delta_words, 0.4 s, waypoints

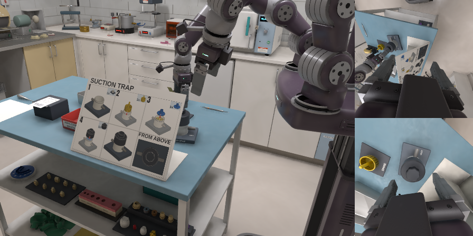R 25 442 1086, 0 100 0, 24 0 -97, 94. L 82 244 747, -11 93 35, -48 26 -84, 94. Base. Camera 613, 1 43 90, 100 -3 0

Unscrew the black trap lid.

R right 1 down 82 away 2 tipaway 0 L right 0 B500500500
